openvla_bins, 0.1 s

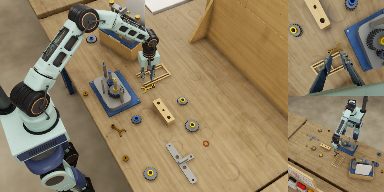R 20 -99 1556, -2 59 81, -96 22 -19, 33. Base. Camera 1301, 0 -58 -81

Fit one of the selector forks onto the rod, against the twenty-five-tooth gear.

135 130 134 128 135 138 61 128 128 128
